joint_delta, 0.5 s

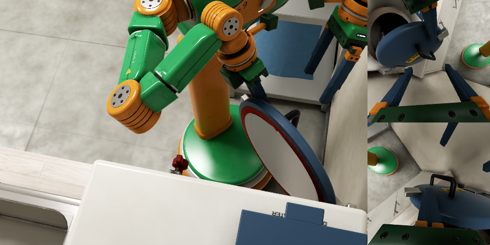R joints 98 43 -62 138 -82 100 0, 306 -90 1141, 35 16 -92, 93 7 36, 0. L joints 145 33 -122 110 -37 49 -62, 346 4 1190, 16 -52 -84, -86 35 -38, 80. Torso joints 890. Camera 633 -372 1992, -41 14 -90, 52 85 -10

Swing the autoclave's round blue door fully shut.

R498719485478475521411500 L499497500497500501500500
